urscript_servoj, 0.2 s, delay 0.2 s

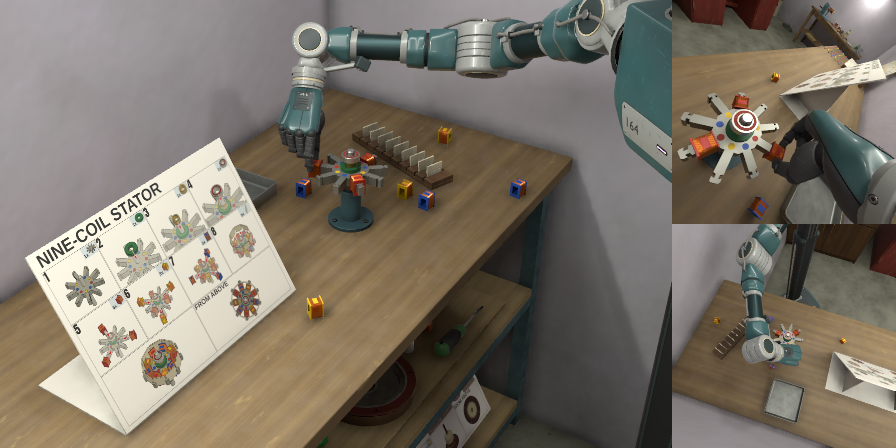R joints 20 60 -3 59 93 -88 -84, 457 -513 924, -3 2 -100, 51 86 0, 9, tips 15 30 124, 16 63 125, 7 45 63, -10 43 56, -22 41 51. Torso joints 783. Base. Camera 895 1049 1858, -25 -80 -55, -95 30 -1
servoj([0.3439, 1.0465, -0.0529, 1.0324, 1.6236, -1.5408, -1.4605])
rq_move(230)
set_thumb([0.015, 0.030, 0.124])
set_index([0.016, 0.063, 0.125])
set_middle([0.007, 0.045, 0.063])
set_ring([-0.010, 0.043, 0.056])
set_little([-0.022, 0.041, 0.051])
set_torso([0.783])
set_base([0.000, 0.000, 0.0000])

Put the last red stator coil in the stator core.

servoj([0.2682, 1.0612, -0.0139, 1.0962, 1.6482, -1.5225, -1.4344])
rq_move(255)
set_thumb([0.017, 0.043, 0.120])
set_index([0.017, 0.051, 0.121])
set_base([0.000, 0.000, -0.0002])
